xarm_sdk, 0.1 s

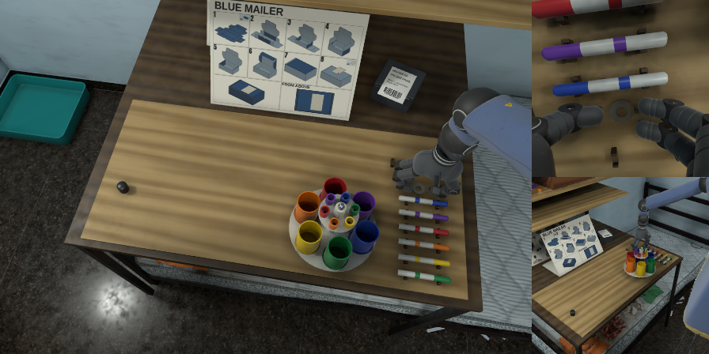R 726 -608 797, 0 0 -100, 34 94 0, 38, tips 0 -31 159, 15 30 160, -15 30 160. Base. Camera 268 -207 1797, 44 1 -90, 0 -100 -1
arm.set_servo_cartesian([725.7, -608.1, 796.6, 180.0, 0.1, 160.0])
arm.set_gripper_position(213)
arm.move_thumb(0.0, -31.0, 158.8)
arm.move_index(15.2, 29.8, 159.8)
arm.move_middle(-15.2, 29.7, 160.0)
base.move(0.0, 0.0, 0.0)

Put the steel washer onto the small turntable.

arm.set_servo_cartesian([725.7, -607.9, 794.1, 180.0, 0.1, 160.0])
arm.set_gripper_position(214)
arm.move_thumb(0.0, -31.6, 158.7)
arm.move_index(15.2, 29.8, 160.3)
arm.move_middle(-15.2, 29.7, 160.2)
